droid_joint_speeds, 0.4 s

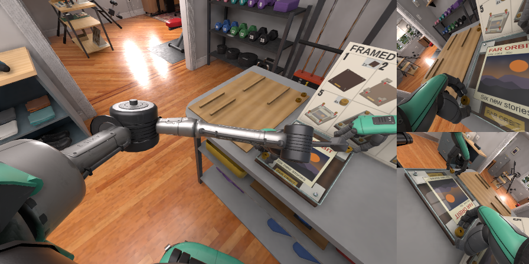R joints 60 38 -34 51 86 -89 -83, 582 -318 843, 0 0 -100, 15 99 0, 29, tips 15 25 124, 24 69 125, 6 69 125, -10 40 66, -21 39 60. L joints 73 11 -87 97 30 -97 99, 471 -67 843, -1 -1 -100, -96 -28 1, 28, tips 16 -25 124, 24 -68 125, 7 -68 125, -10 -40 66, -21 -39 60. Torso joints 246. Base. Head 19 42. Camera 132 27 1295, 61 25 -75, 33 -94 -4

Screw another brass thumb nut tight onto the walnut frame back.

[0.08, -0.07, -0.03, -0.17, -0.01, -0.08, -0.18, 0.69, 0.000, 0.000, 0.000, 0.000, 0.000, 0.000, 0.000, 0.000, 0.000, 0.000, 0.000, 0.000, 0.000, 0.000, 0.000, 0.00, -0.05, 0.00, -0.06, 0.02, -0.07, 0.10, 0.70, 0.000, 0.000, 0.000, 0.000, 0.000, 0.000, 0.000, 0.000, 0.000, 0.000, 0.000, 0.000, 0.000, 0.000, 0.000, 0.001, 0.000, 0.000, 0.000, 0.00, 0.00]
